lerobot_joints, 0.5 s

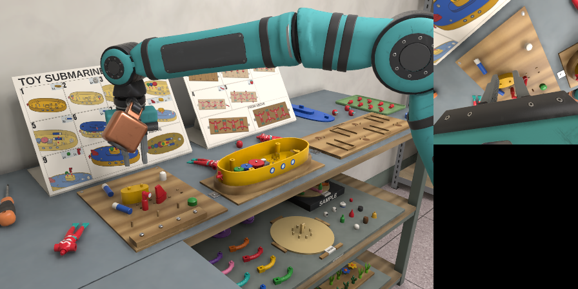R joints -11 23 78 0 80 -131, 869 150 83, 0 0 -100, -63 -78 1, 30. Base. Camera 255 755 460, 50 -78 -38, -84 -54 -1
{"j1.pos": -10.5, "j2.pos": 22.7, "j3.pos": 77.6, "j4.pos": -0.2, "j5.pos": 79.8, "j6.pos": -130.7, "grip.pos": 28, "forward.pos": 0.0, "left.pos": 0.0, "turn_left.pos": 0.0}

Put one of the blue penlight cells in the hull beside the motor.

{"j1.pos": -12.9, "j2.pos": 29.3, "j3.pos": 69.3, "j4.pos": 0.0, "j5.pos": 81.0, "j6.pos": -141.9, "grip.pos": 28, "forward.pos": -0.1, "left.pos": 0.1, "turn_left.pos": 0.0}
